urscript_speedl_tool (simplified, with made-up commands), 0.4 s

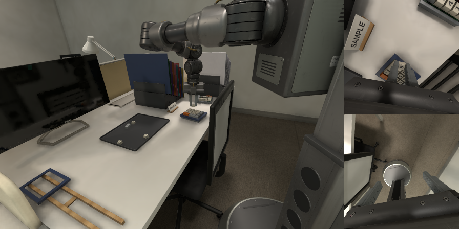R 589 150 834, 0 100 0, 100 0 7, 110. L 98 378 904, -1 100 0, 99 1 -11, 18. Camera 1184, -3 43 90, 100 6 0

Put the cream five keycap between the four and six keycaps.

right: speedl(in_tool([0.000, 0.000, 0.000, 0.00, 0.00, 0.00]), a=5)
right: rq_move(0)
left: speedl(in_tool([0.250, 0.106, 0.001, -0.01, -0.01, 0.27]), a=5)
left: rq_move(221)
